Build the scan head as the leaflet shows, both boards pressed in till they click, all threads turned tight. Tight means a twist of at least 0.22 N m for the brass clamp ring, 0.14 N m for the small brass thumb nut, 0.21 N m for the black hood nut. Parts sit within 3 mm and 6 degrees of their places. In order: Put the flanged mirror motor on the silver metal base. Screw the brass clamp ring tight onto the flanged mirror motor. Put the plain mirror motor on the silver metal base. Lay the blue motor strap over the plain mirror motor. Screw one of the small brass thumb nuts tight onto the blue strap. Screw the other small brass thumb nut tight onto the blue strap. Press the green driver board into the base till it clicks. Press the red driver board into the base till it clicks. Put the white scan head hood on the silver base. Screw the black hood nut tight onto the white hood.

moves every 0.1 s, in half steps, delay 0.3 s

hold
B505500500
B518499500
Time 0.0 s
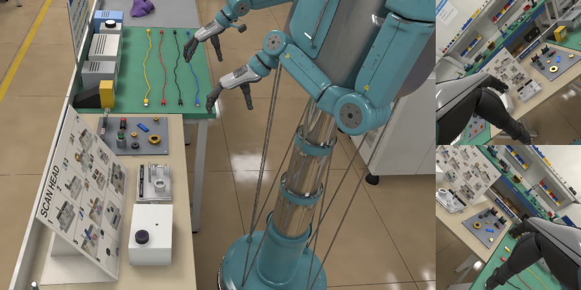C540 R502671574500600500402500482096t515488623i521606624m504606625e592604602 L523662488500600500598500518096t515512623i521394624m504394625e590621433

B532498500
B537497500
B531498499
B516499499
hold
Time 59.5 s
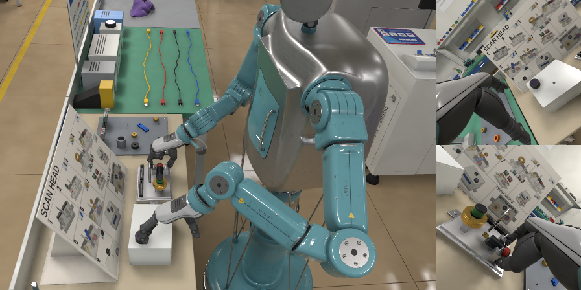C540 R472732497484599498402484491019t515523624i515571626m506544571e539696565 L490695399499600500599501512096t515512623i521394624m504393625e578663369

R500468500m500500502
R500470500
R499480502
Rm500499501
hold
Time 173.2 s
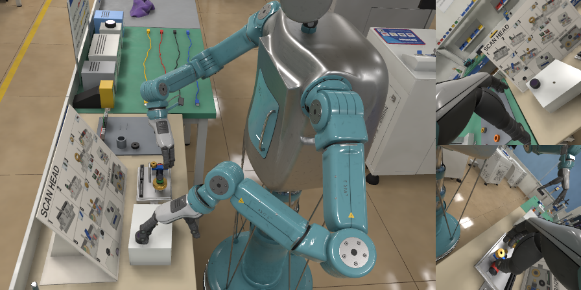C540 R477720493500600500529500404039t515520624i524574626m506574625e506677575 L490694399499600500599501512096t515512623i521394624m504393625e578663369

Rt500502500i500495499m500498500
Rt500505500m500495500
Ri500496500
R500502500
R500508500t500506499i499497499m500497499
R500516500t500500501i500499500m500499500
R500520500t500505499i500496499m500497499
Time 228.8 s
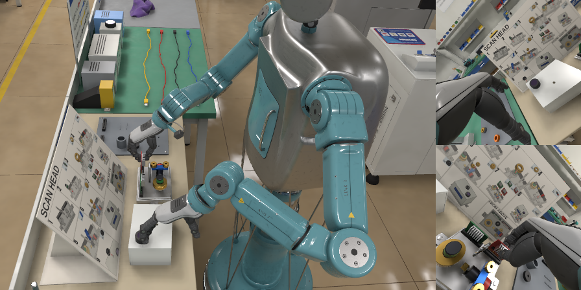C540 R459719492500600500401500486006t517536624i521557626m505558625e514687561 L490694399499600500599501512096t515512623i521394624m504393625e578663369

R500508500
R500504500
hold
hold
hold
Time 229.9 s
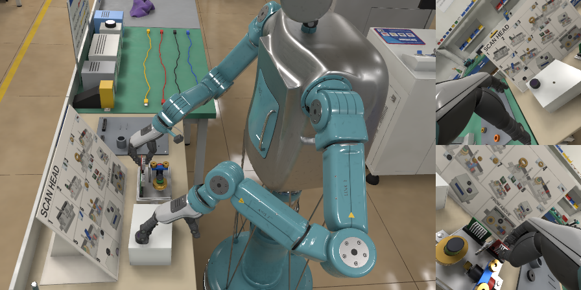C540 R459723492500600500401500486006t517536624i521557626m505557624e515687561 L490694399499600500599501512096t515512623i521394624m504393625e578663369

R502522501t507550464m500483490
Rt508551463
hold
hold
R501514503
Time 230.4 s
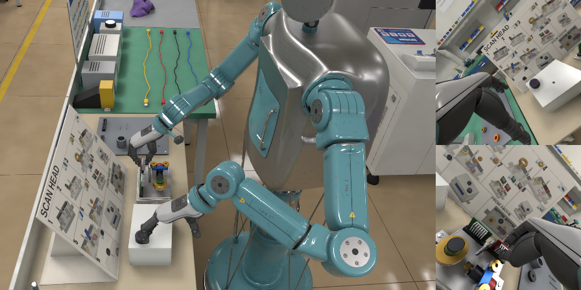C540 R459723492499600499401499486006t516536624i521557626m503557624e516687561 L490694399499600500599501512096t515512623i521394624m504393625e578663370

R501508503
R499502502
R499496502
hold
R499496502
hold
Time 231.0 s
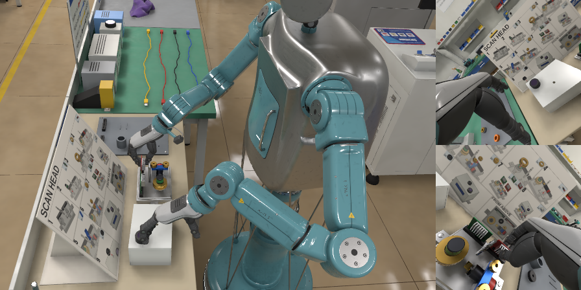C540 R459723492500600500401500486006t516536624i521557626m502557624e515687561 L490695399499600500599501512096t515512623i521394624m504393625e578663369

hold
Rt503530486i499479491m502491496
Rt499500500i500499500m500499500
Rt500499500i502501500m500501500
R498494503t501499500i504501500
R499482502t500499499i501501499m500502499
R500472500t500499499i500502499m499502499
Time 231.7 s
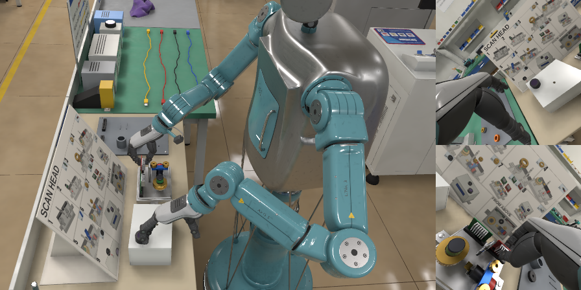C540 R459723492500600500401500486010t515534624i520559626m502559625e515687561 L490694399499600500599501512096t515512623i521394624m504393625e578663369

R500478500t500496500i500505500m500505500
Rt500497501i500504500m501504501
Ri500502500m502501501
hold
hold
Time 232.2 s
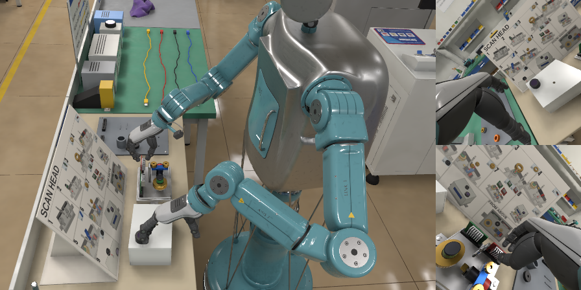C540 R459718492500600500401500486018t516530624i521563626m503564625e514687560 L490694399499600500599501512096t515512623i521394624m504393625e578663369

Rt499496501i500506502m500497498
Rt499483502i499520503m501486486
Rt499469501i496533500m502482469
Rt500465498i495533496m502486459
Rt501474496m501494469
Ri498510497m500499485
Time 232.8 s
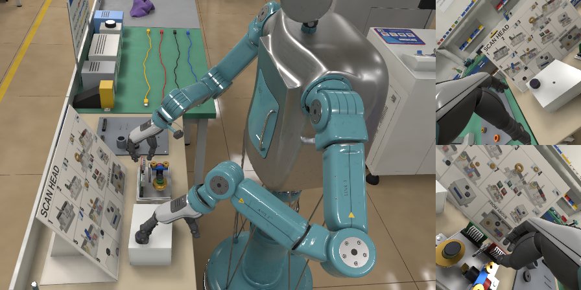C540 R459718492500600500401500486031t515520626i520578628m505553615e514687560 L490694399499600500599501512096t515512623i521394624m504393625e578663369

Rm500499494
Rm500501496
hold
hold
hold
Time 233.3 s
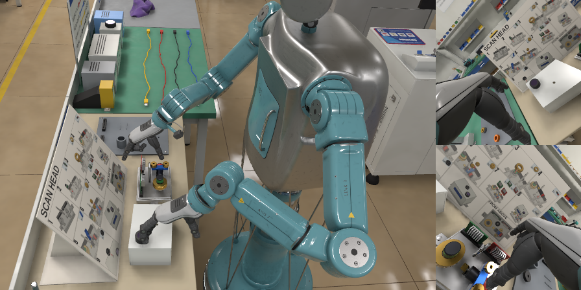C540 R459718492500600500401500486071t515488623i515606624m506542577e514687560 L490694399499600500599501512096t515512623i521394624m504393625e578663369

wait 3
Lt500501499i500498499
Lt500507497i500491496m500495498
Lt499515492i500485491m500489493
Lt500520488i500479485m500481487
Lt500517487i500485488m500486489
Lt500509491i500490490m500490492
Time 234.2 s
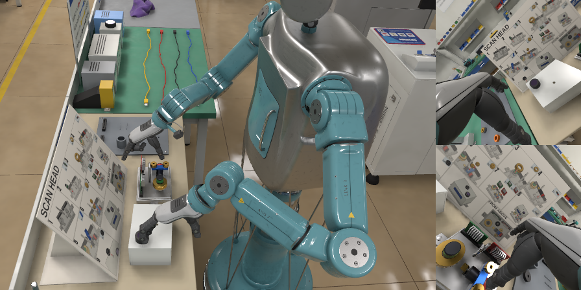C540 R459718492500600500401500486072t515488623i515606624m506544575e514687560 L490694399499600500599501512096t515519620i521387621m504388622e578663369

Lm500494495
Lt500501498
Lt500501499
Li500499500m500499499
hold
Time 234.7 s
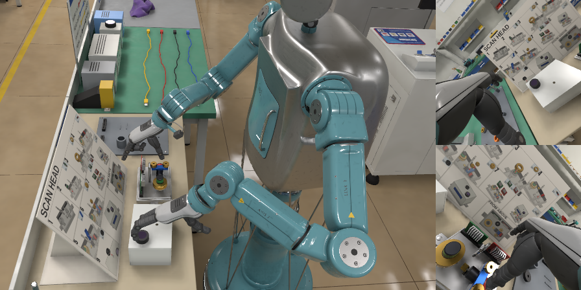C540 R459718492500600500401500486072t515488623i515606624m506544575e514687560 L490695399499600500599501512096t515536607i521371607m504370609e578663369

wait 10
R497498510500496500500t500508502i500491502 L498502503500512500500t500497503i500503503m500503503
R490496524500490500500t500514502i500486502 L495504509500528500500t500495505i500505505m500505505
R482498550500480500500t500516501i500484501e493482561 L491508518500552500500i500505504m500505504
R474500571500472500500t500512500i500488500e493472585 L487510525500574500500t500496503i500505504m500505504
R468500584500468500500t500509500i500489500 L486512527500584500500t500497502
R468500588498466499500t500511500i500488500 L483512527500588500500t500498501i500503502m500502501
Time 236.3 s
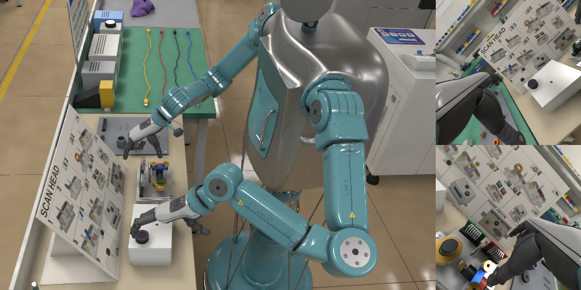C540 R458718495500600500402500481056t516498625i515594626m506544575e514685567 L489695401500600500600500497096t515533610i521374610m504373612e578660368

R467500590498464499500t500512500i500490500 L483514527500592500500t500487507i500511505m500506502e442520514
R468502588500466500500t500514499i501487499m500500498 L484512530500592500500t500499501i500501500m500501500
R470514576500470500500t500498500i500499500m500500499 L484512530500592500500t500493504i500505503m500503502
R475524560500476500500t499500500i499501500 L485512528500592500500t500506497i500495498m500497500
R486528534500486500500m500500501 L485514528500592500500t500505497i500496498m500498499
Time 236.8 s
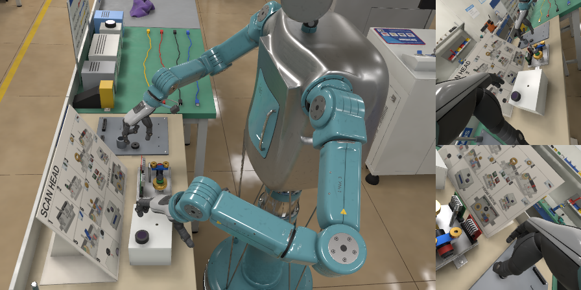C540 R449718518500600500412500452029t515516625i516576625m506544575e514674590 L485699408500600500569500427096t515524616i521383616m504380615e565661369

R497524512t500502500 L484514530500592500500
R502514501 L484514530500592500500
Rt500501500 L485512528500592500500
L485512528500590500500e411468547
L484514530499590502500e415448540
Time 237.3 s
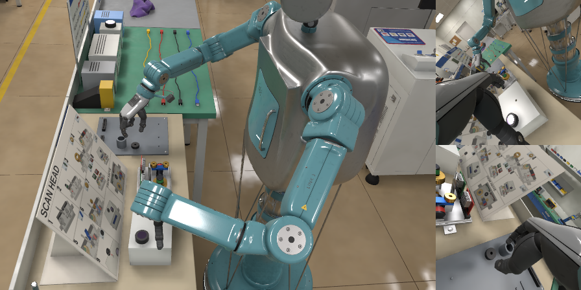C540 R446724529500600500420500440027t515518625i515575625m506544574e515671595 L481702416500600501491501400096t515529613i521378614m504378615e541663381

R500500500 L483514527499590502500e420440543
L485512528500590500500e424442552
L485512528500588500500e433446556
L487512525499582502500e443452555
L490510517499562502500e462464543
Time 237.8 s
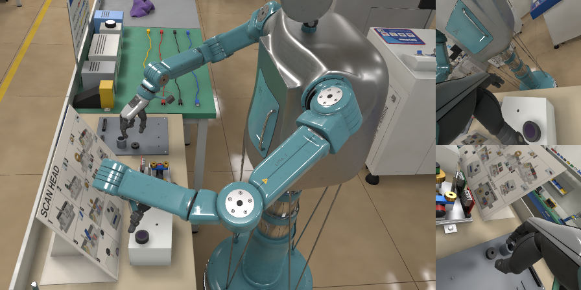C540 R445724529500600500420500440026t515518625i515575625m506544574e515671595 L477706423500600501420501441096t515529613i521378613m504378614e519651393

R500500500 L494506510500540500500e480482530
L499504506500520500500e491494515
hold
hold
hold
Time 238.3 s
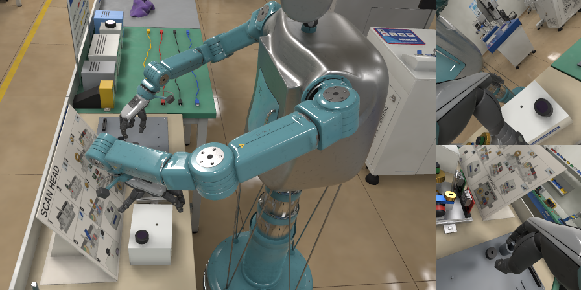C540 R445724529500600500420500440026t515518625i515575625m506544574e515671595 L474708428500600500400500493096t515529613i521378613m504378614e510643403

hold
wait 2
L499510497
L500520493
L502536489
L501548487
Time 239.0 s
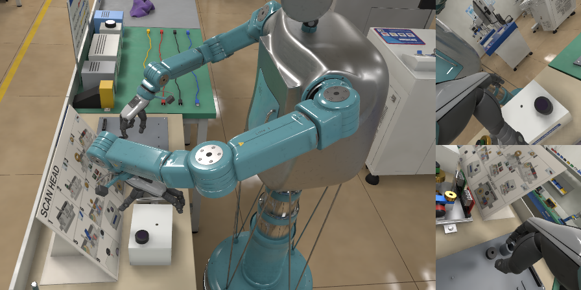C540 R446724529500600500420500440026t515518625i515575625m506544574e515671595 L474709428500600500400500494096t515529613i521378613m504378614e510644403

L500554488
L501552491
L500540496
L501526498
L499514502
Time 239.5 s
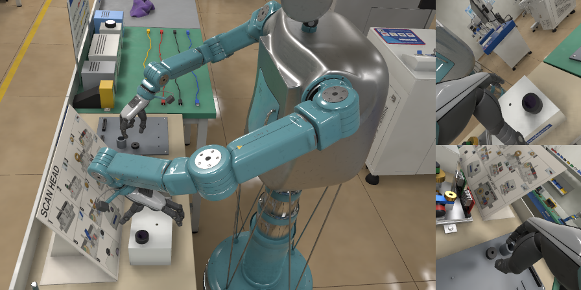C540 R445724529500600500420500440026t515518625i515575625m506544574e515671595 L474721426500600500400500494096t515529613i521378613m504378614e511649407

hold
hold
hold
Lt500496503i500504504m500504504
hold
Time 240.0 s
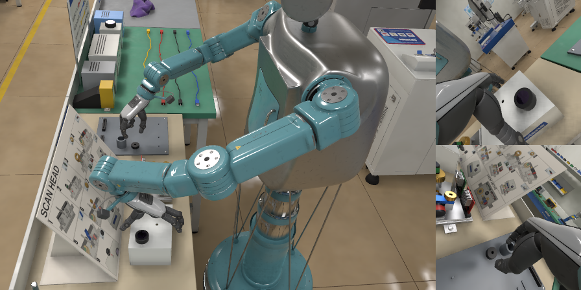C540 R445724529500600500420500440026t515518625i515575625m506544574e515671595 L474724425500600500400500494096t515529613i521378613m504378614e511651409

Lt500496502i500506504m500504503
Lt500498501i500508504m500506503
Lt500498501i500507504m500505503
Lt500498501i500505503m500505503
Lt500497502i500504503m500504503
Lt500496502i500505503m500504503
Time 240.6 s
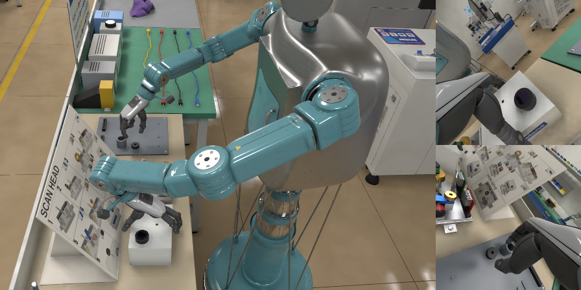C540 R445724529500600500420500440026t515518625i515575625m506544574e515671595 L474724425500600500400500494096t515524616i521387620m504385620e511651409

Lt500496503i500500499m500505503
Lt500496502i500499499m500505502
Lt500502499m500505502
Lm500505501
Lt500498501i500501501m500499500
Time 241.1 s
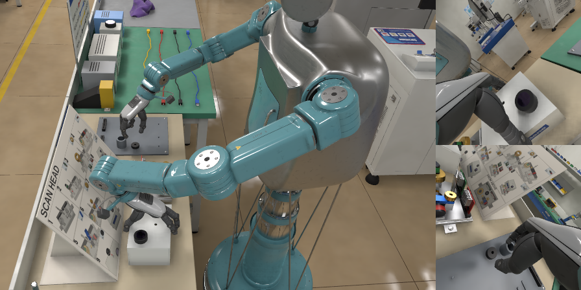C540 R445724529500600500420500440026t515518625i515575625m506544574e515671595 L474724425500600500400500494096t515519619i521390621m504392624e511651409

Lt501481506i500512504m500504501
Lt501464507i499523505m500511501
Lt501454504i499530505m500517501
Li499527504m500518501
Lt501456502i499527504m500519501
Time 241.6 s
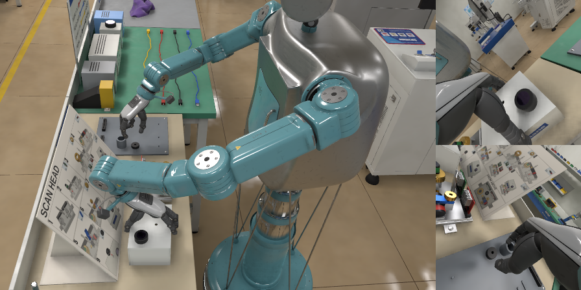C540 R445724529500600500420500440026t515518625i515575625m506544574e515671595 L474724425500600500400500494096t515515621i521393623m504394625e511651409

hold
Lt501457502m500520501
hold
L501498498
L501490498
L501476498
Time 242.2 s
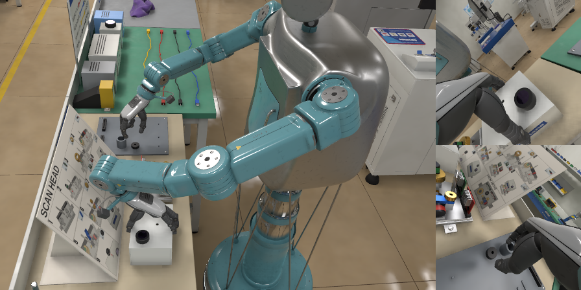C540 R446724529500600500420500440026t515518625i515575625m506544574e515671595 L474724426499600500400499494096t515512622i521392622m504393625e511651408

L500458500t500459501i500530505m500523501
L499454502
L500464500
L500478500
Lt499460501i500531505
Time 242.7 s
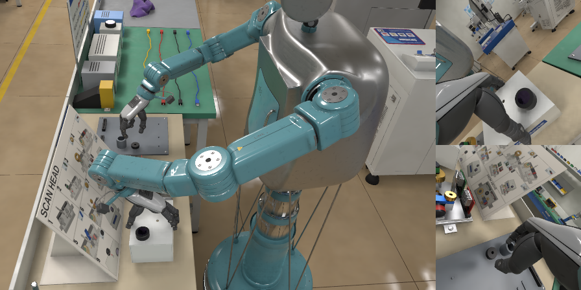C540 R445724529500600500420500440026t515518625i515575625m506544574e515671595 L474717425500600500400500494096t516512623i521391622m504392625e511648405

hold
hold
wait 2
L500490500t498461501m500524501
L500476500
L500456500e496470484
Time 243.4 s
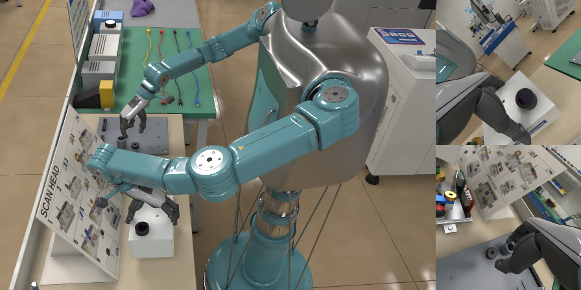C540 R445724529500600500420500440026t515518625i515575625m506544574e515671595 L474714425500600500400500494096t516512623i521391622m504392625e511647404

L499440502t503461498i499530501m500521498e494452482
L498432508t506460484i499534490m500530494e492442486
L500434516500496500500t501496501i500507499m500502500e494450491
L500460512t499506503i501501501m500498501e495474497
Lt498514506i501496503m500498502
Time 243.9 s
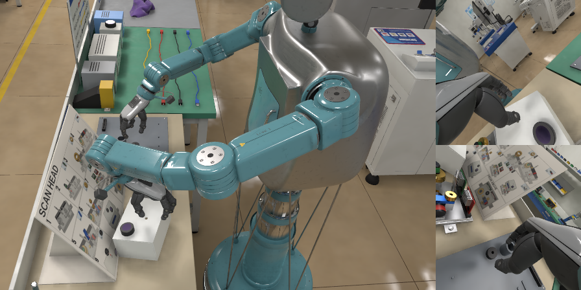C540 R445724529500600500420500440026t515518625i515575625m506544574e515671595 L474704426500600500400500494028t515467623i520428626m504420625e510638400

L500502500t499502501i501503500
L500500500t500498501i500505500m500505500
Lt500496500i500505500m500505500
Lt500497500i500505500m500505500
Lt500496500i500505500m500505500
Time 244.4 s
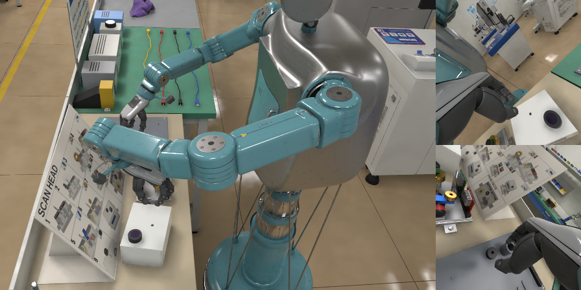C540 R445724529500600500420500440026t515518625i515575625m506544574e515671595 L474697427500600500400500492017t515465624i521438625m504428625e510634400

Li500505500m500505500
Lt500496500i500505500m500505500
Lt500496500i500505500m500505500
Lt500507500i500493500
Lt500510500i500492499m500496500
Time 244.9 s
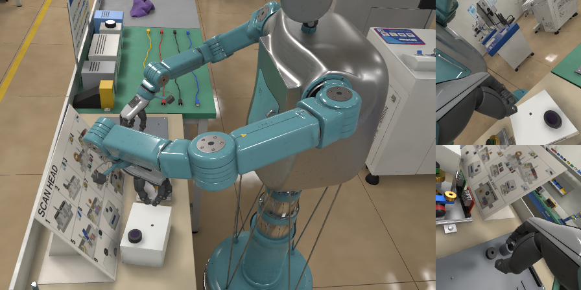C540 R445724529500600500420500440026t515518625i515575625m506544574e515671595 L474697428500600500400500493004t516460625i521445626m504436625e510634400

Lt500515500i500484500m500491500
Lt500518500i500482500m500488500
Lt500519500i500481500m500486500
Lt500521500i500484500m500484500
Lt500518500i500481500m500480500
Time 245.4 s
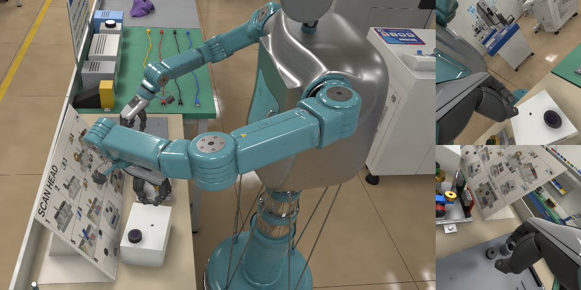C540 R445724529500600500420500440026t515518625i515575625m506544574e515671595 L474697427500600500400500492022t515471625i521435626m504433625e510634400

Lt500520500i500484500m500484501
Lt500516499i500482499m500483500
Lt500514496i500483496m500481497
Lt500517493i500482492m500480493
Lt500518491i500486491m500484492
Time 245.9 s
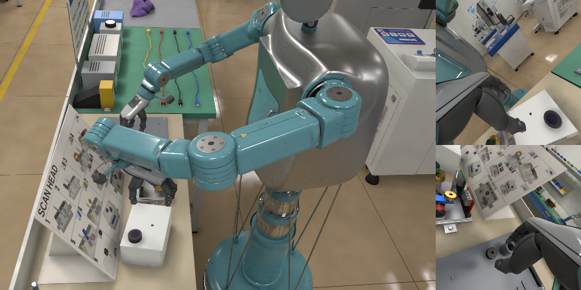C540 R445724529500600500420500440026t515518625i515575625m506544574e515671595 L474697427500600500400500493081t515502625i521405626m504407626e510634400

Lt500519490i500482487m500483489
Lt498516488i500484488m500485488
L500502500t499508494i500498499m500498499
L497512498500502500500t500498501i500503502m500502502
L495526497500506500500
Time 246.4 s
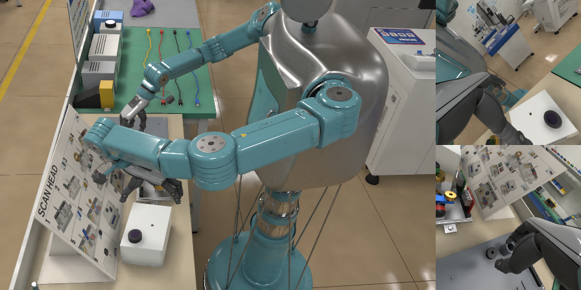C540 R445724529500600500420500440026t515518625i515575625m506544574e515671595 L474697427500600500400500493096t515529614i521378613m504378615e510634400

L492546493500512500500
L489564491500518500500
L487572490500518500500
L488570493500514500500
L493566496499508502500
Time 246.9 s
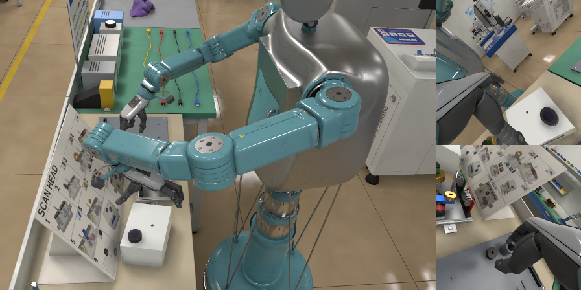C540 R445724529500600500420500440026t515518625i515575625m506544574e515671595 L473704426500600500400500499096t515530613i521378613m504377615e509639404

L498560499
L500546500
L500530500
L500514500
hold
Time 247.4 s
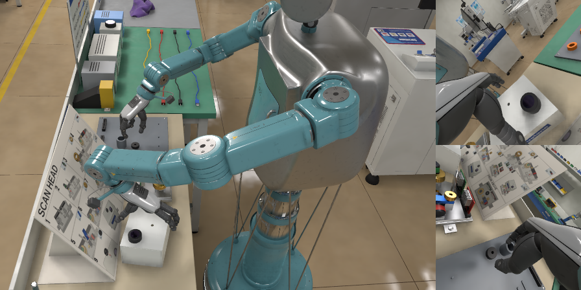C540 R445724529500600500420500440026t515518625i515575625m506544574e515671595 L471721425500600500400500507096t515530613i521378613m504377615e508648413

hold
L500500500
Lt500498501i500502502
Lt500494505i500506506m500504504
Lt501489507i500512509m500510507
Lt501486508i500514508m500514509
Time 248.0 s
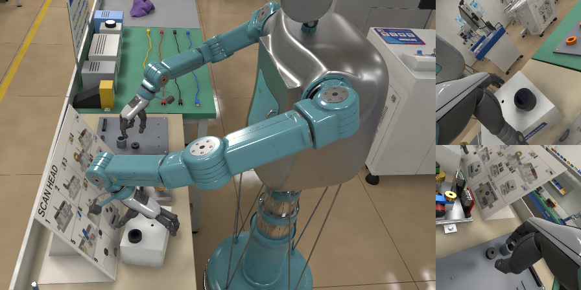C540 R445724529500600500420500440026t515518625i515575625m506544574e515671595 L471724425500600500400500507096t515529613i521378614m504377615e508649414

Lt502489505i500511505m500512506
Lt501492503m500507504
Lt500491503i500507503
Lt499491504i500508504
Lt499490504i499510504
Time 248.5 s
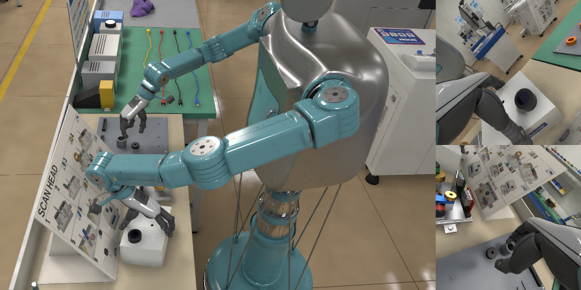C540 R446724529500600500420500440026t515518625i515575625m506544574e515671595 L471724425499600500400500507096t516519620i522389622m504392625e508649414

Lt500494502i499506502
Lt500495502i500502501m500500499
Lt498502499i500494497m500494496
Lt501509494i500483489m500484490
Lt506515488i500488489m500483488
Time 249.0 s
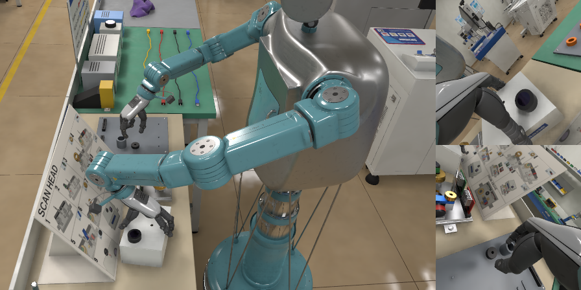C540 R446724529500600500420500440026t515518625i515575625m506544574e515671595 L471724425500600500400500507096t515521619i521389622m504393625e508649414

Lt500513488i500488488m500484487
Lt498506493
Lt497502497
hold
L500498500
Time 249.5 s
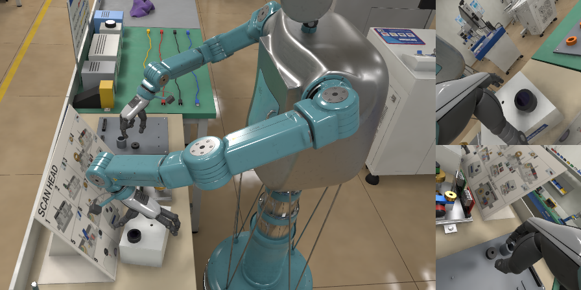C540 R445724529500600500420500440026t515518625i515575625m506544574e515671595 L471724425500600500400500507096t516536607i521372608m504371609e508649414

L500488500
L500472500
L500454500e496468476
L500442500
L500446500
L500460500
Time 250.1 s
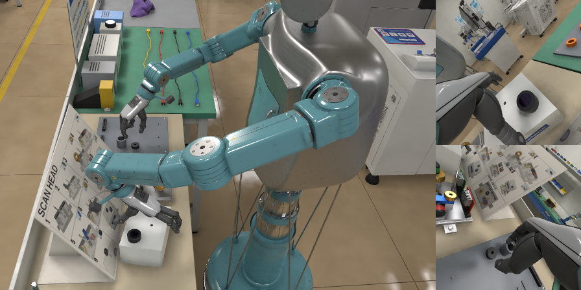C540 R445724529500600500420500440026t515518625i515575625m506544574e515671595 L471720425500600500400500507096t515536607i521370607m504370608e508645411

L500478500
L500492500
hold
hold
hold
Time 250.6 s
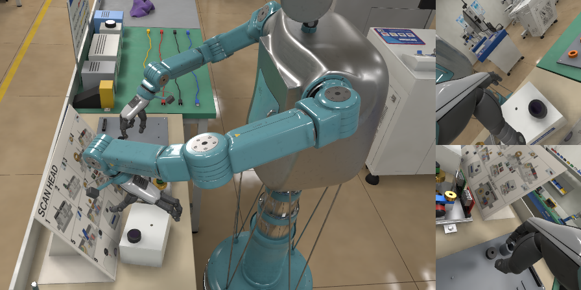C540 R445724529500600500420500440026t515518625i515575625m506544574e515671595 L471710425499600500400499507096t515536607i521370607m504370608e508640407

Lt500499501i500503503m500501501
Lt501493508i501510510m501506506
Lt501485513i502516514m502514512
Lt500480513i502517512m502519514
Lt501483508i501516508m502518511
Lt500490504m501511506
